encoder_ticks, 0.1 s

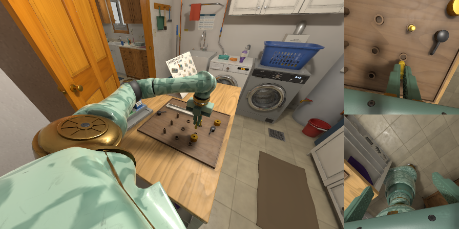R joints 128 32 -99 106 151 -110 108, 432 -115 260, 0 0 -100, 0 -100 0, 110. L joints 76 62 -65 106 123 -121 107, 471 343 96, 1 1 -100, 42 -91 0, 7. Torso joints 302. Base. Head 55 39. Camera 130 70 488, 45 63 -63, 82 -57 0
3506,2410,925,3257,3769,799,3276,110,2918,2758,1312,3253,3444,670,3268,7,302,0,0,2048,2673,2493

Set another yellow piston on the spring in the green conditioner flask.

3507,2409,925,3257,3769,799,3277,110,2972,2815,1311,3276,3531,619,3278,8,302,0,0,2048,2673,2493
